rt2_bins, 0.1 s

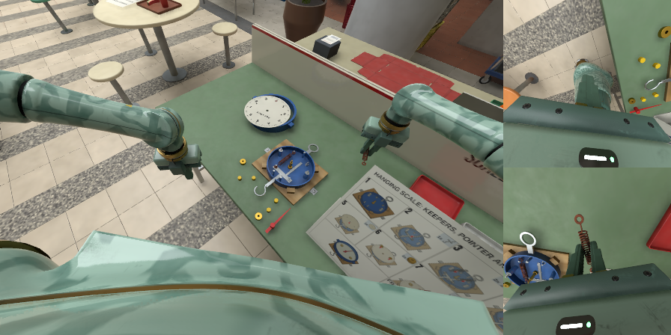R 557 -321 121, 1 0 -100, -28 -96 -1, 14. L 360 250 131, 0 0 -100, 26 -97 0, 0. Base. Head 9 58. Camera 111 11 633, 52 9 -85, 16 -99 0

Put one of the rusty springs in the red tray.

0 122 113 127 127 128 121 238 128 128 128 128 128 128 255 128 128 128 128 128
